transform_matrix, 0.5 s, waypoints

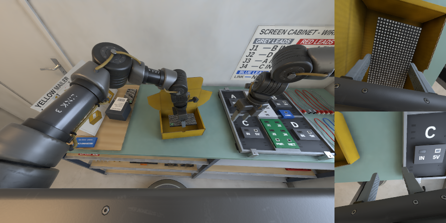R 439 -358 191, 0 0 -100, 12 -99 -1, 50. L 503 -92 85, 1 -17 -99, -99 -10 1, 79. Base. Head 0 52. Camera 125 -3 646, 62 0 -79, 0 -100 0
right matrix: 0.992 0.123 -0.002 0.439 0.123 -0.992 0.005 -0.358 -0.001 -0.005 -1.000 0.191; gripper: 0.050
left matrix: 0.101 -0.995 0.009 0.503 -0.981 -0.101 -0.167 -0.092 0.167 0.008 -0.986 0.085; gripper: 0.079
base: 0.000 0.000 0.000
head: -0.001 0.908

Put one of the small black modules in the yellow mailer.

right matrix: 0.992 0.123 -0.003 0.439 0.123 -0.992 0.004 -0.356 -0.002 -0.004 -1.000 0.191
left matrix: 0.104 -0.994 0.016 0.504 -0.980 -0.105 -0.170 -0.090 0.170 0.002 -0.985 0.020; gripper: 0.068
